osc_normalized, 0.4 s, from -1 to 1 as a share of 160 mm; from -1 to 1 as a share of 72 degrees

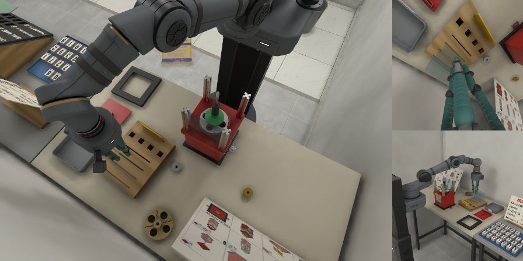R 696 -118 134, -1 0 -100, -100 8 1, 24. Base. Camera 755 191 754, -35 -21 -91, -50 86 -1

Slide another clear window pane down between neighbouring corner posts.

[-0.017, 0.000, -0.137, -0.004, -0.003, -0.001, 0.63, 0.000, 0.000, 0.000]
